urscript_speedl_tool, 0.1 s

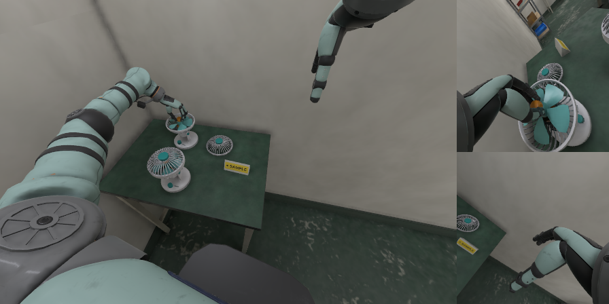R 141 128 255, 0 100 0, 37 0 93, 81, tips 13 -10 103, 18 89 104, 3 90 105. L -239 448 574, 0 100 0, -100 0 -8, 14, tips 14 -25 104, 19 -50 105, 3 -53 105. Base. Camera 595, -3 77 64, 100 3 0

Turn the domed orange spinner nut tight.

speedl(in_tool([-0.004, 0.002, 0.000, 0.00, 0.00, 0.00]), a=5) # right
rq_move(0) # right
set_thumb([0.000, 0.000, 0.000]) # right
set_index([0.000, 0.000, 0.000]) # right
set_middle([0.000, 0.000, 0.000]) # right
speedl(in_tool([0.000, 0.000, 0.000, 0.01, -0.01, -0.39]), a=5) # left
rq_move(255) # left
set_thumb([0.000, 0.000, 0.000]) # left
set_index([0.000, 0.000, 0.000]) # left
set_middle([0.000, 0.000, 0.000]) # left
set_base([0.000, 0.000, 0.00])
